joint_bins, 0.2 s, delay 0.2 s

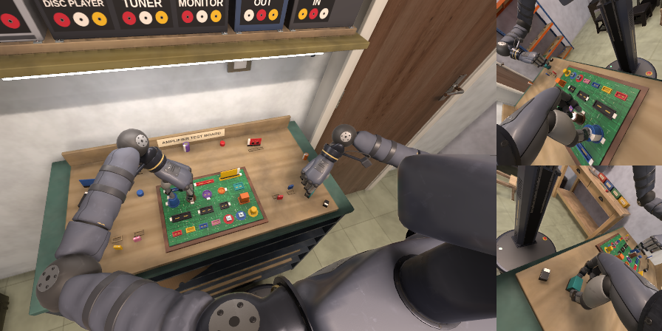R joints 52 55 -63 108 104 -79 -73, 399 -184 47, 0 0 -100, -46 89 0, 12, tips 15 28 124, 15 66 125, 7 44 63, -10 41 57, -22 41 52. L joints 56 50 -53 87 104 -96 -84, 482 255 83, 2 3 -100, 45 89 3, 22, tips 15 -21 124, 15 -72 126, 6 -44 74, -10 -41 65, -21 -39 59. Torso joints 718. Camera 78 252 739, 55 -29 -78, -34 -93 11

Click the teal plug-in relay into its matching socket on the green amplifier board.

128 127 128 126 128 128 128 0 128 128 128 128 128 128 128 128 128 128 128 128 128 128 128 129 128 128 127 129 126 128 56 128 128 128 128 128 128 128 128 128 128 128 128 128 128 128 128
